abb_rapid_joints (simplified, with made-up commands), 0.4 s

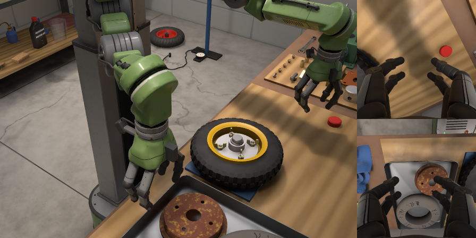R joints 38 -8 72 51 115 154 -13, 426 -465 978, 0 1 -100, 1 100 1, 72, tips 19 -44 147, 18 44 147, -18 44 147, -18 -44 147. L joints -11 9 70 16 40 -118 -80, 576 98 922, -1 0 -100, 66 75 -1, 55, tips 18 38 147, 18 -33 147, -18 -34 147, -18 33 147. Torso joints 756. Base. Camera 770 -876 1566, -45 65 -61, 82 57 0
T_ROB_R: MoveAbsJ [38.1,-8.0,72.1,50.9,115.3,153.9,-12.6], v10, fine, tool0;
T_ROB_R: g_MoveTo 72.1;
T_ROB_R: Set_thumb [18.8,-43.9,146.6];
T_ROB_R: Set_index [18.4,44.2,146.7];
T_ROB_R: Set_middle [-18.4,44.1,146.7];
T_ROB_R: Set_ring [-18.4,-43.7,146.7];
T_ROB_L: MoveAbsJ [-11.2,9.0,70.3,16.5,40.3,-118.5,-80.0], v10, fine, tool0;
T_ROB_L: g_MoveTo 55.1;
T_ROB_L: Set_thumb [18.5,37.8,146.5];
T_ROB_L: Set_index [18.4,-33.3,146.6];
T_ROB_L: Set_middle [-18.4,-33.5,146.6];
T_ROB_L: Set_ring [-18.4,33.2,146.8];
Set_torso [756.1];
Set_base [0.0,0.0,0.0];

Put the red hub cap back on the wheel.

T_ROB_R: g_MoveTo 72.3;
T_ROB_R: Set_thumb [18.8,-43.2,146.8];
T_ROB_R: Set_index [18.4,44.4,146.7];
T_ROB_R: Set_middle [-18.4,44.2,146.7];
T_ROB_R: Set_ring [-18.4,-43.3,146.8];
T_ROB_L: MoveAbsJ [-3.3,20.8,51.6,21.3,38.1,-115.0,-128.7], v300, fine, tool0;
T_ROB_L: g_MoveTo 44.4;
T_ROB_L: Set_thumb [18.5,31.8,146.5];
T_ROB_L: Set_index [18.4,-26.4,145.7];
T_ROB_L: Set_middle [-18.4,-25.8,145.8];
T_ROB_L: Set_ring [-18.4,25.6,146.0];
Set_base [-0.1,0.0,0.0];
